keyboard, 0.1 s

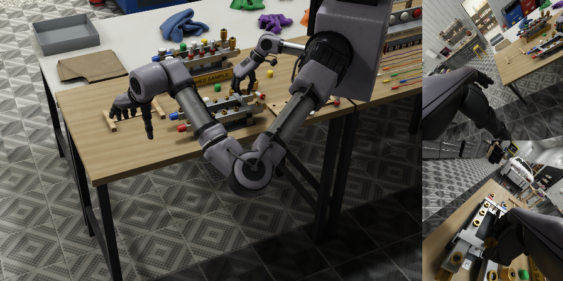R 125 1214 1891, 1 100 1, -94 1 -35, 22, tips 14 27 124, 22 64 125, 5 64 125, -12 43 56, -28 40 51. L -198 877 1204, 0 100 0, 56 0 -83, 96, tips 15 12 123, 26 -105 124, 5 -106 125, -16 -106 122, -40 -102 103. Base. Camera 1335, 0 61 79, 100 1 0

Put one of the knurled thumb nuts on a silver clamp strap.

R> a1 f2 s1 x15
